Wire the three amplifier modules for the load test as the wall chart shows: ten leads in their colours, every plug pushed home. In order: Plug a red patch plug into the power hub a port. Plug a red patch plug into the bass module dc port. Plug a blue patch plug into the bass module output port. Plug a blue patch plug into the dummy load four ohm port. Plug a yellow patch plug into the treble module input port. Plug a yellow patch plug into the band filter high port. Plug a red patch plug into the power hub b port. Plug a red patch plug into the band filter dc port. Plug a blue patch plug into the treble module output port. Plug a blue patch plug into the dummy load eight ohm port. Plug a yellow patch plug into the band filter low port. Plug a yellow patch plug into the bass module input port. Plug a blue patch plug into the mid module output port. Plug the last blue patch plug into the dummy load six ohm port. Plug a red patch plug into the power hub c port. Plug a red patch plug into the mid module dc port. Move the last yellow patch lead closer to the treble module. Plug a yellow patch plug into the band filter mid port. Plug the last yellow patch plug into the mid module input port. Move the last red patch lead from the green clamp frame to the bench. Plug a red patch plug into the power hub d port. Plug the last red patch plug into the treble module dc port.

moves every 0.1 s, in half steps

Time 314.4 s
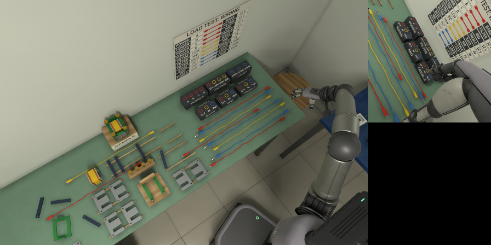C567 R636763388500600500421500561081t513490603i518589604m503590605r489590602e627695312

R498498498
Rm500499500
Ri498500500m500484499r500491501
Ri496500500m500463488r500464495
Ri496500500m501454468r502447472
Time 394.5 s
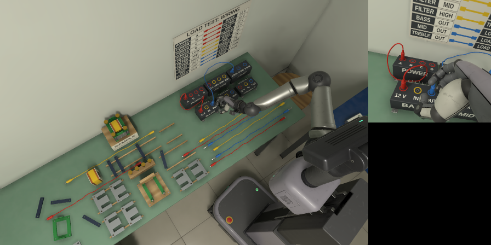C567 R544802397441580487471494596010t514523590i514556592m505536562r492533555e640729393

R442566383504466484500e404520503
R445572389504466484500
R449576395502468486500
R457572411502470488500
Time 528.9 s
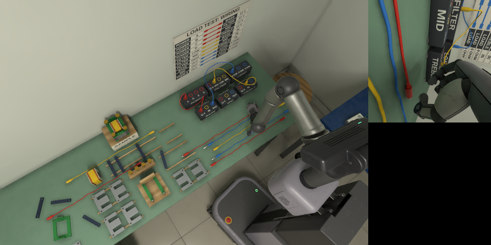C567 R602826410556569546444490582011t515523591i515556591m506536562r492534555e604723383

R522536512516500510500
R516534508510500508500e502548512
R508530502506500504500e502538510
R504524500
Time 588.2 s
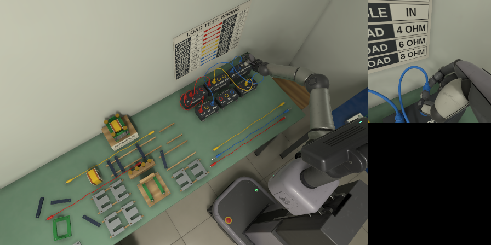C567 R581804475434572522532500595002t515528591i516547592m505538552r491537547e640733393

hold
hold
hold
hold
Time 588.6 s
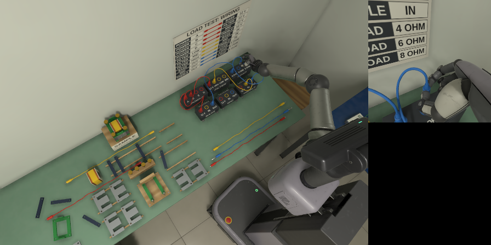C567 R581805475434571522532500595002t514528590i517547592m505538552r491537547e641734393

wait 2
R500500496496500500500
R500502496492500502500
R498506496
R500508498
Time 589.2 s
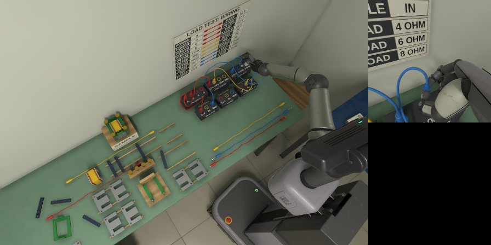C567 R581806474433571520532503595002t514529590i517547592m505538552r491537547e640733393

R500512498
R500512498
R498514496
R498514496
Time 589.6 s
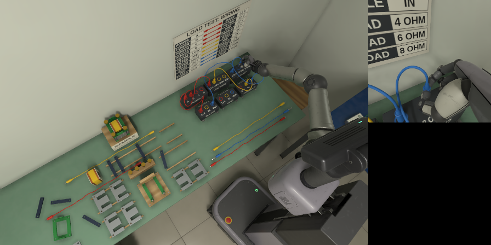C567 R581807474433571520532504595002t514529590i517547592m505538552r491537547e639735393

R500510496
hold
hold
hold
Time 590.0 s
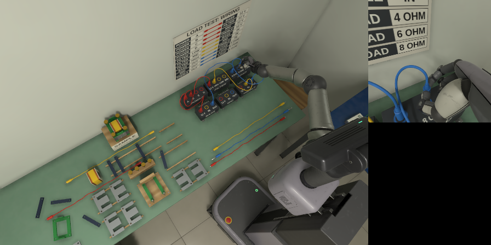C567 R581809474433571520532504595002t514529590i517547592m505538552r491537547e639736393

R496506496
R496514494
R498518494
R502520494t502509496i500491495
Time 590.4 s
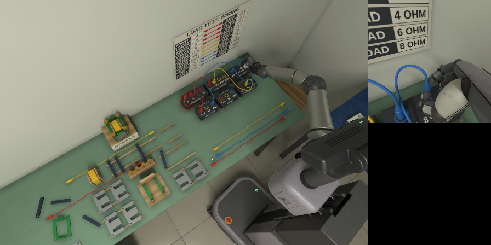C567 R581810474433571520532504595002t514529590i517548592m505538552r491537547e639737393

R504524498t503510495i501489493
R502526500t502512494i502487492
R496526502t501514493i503485491
R492522500t501515492i504484489
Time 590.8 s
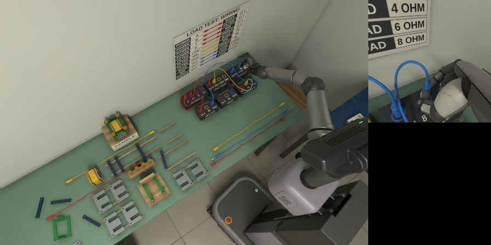C567 R581813475433571520532503595002t517529589i516548592m505538552r491537547e639740393

R492522494t501517491i504482488
R492524490t500517491
R496528490
R498530490
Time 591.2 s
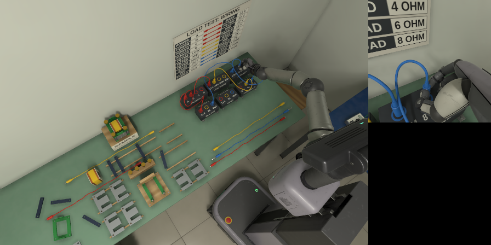C567 R581814474433571521533503594002t517529590i515548592m505538552r491537547e639741393

R498526494
R496518494
hold
hold
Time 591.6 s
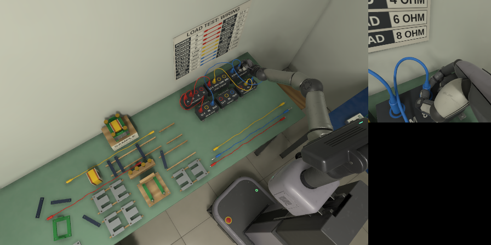C567 R581816474433571521533503595002t517529590i515548592m505538552r491537547e639743393

hold
R494504496t500509496i502490495
R496496494t500501500i500499500
R494494496t500498500i500501500
R494494496t500497500i500503500
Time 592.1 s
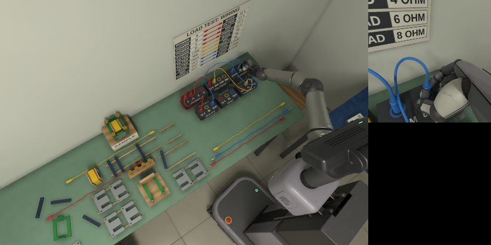C567 R581816474433571520532503595003t517529590i515549592m505538552r491537547e639742393

R496492496t500496501i500503500
R500490496t500498500
R516480494
R528468490
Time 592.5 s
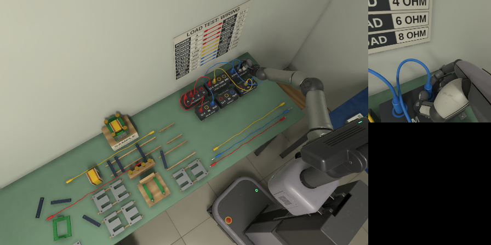C567 R580815474433571520532504595008t517525590i515552592m505538552r491537547e639741393

R532446488i500502499m500500501r500500501
R526426488t499500500m500499504r500499504
R520400488500498496500t498500501m500500505r501497505
R520384484500496492500t498498501i499502500m500500505r501498506e516394476
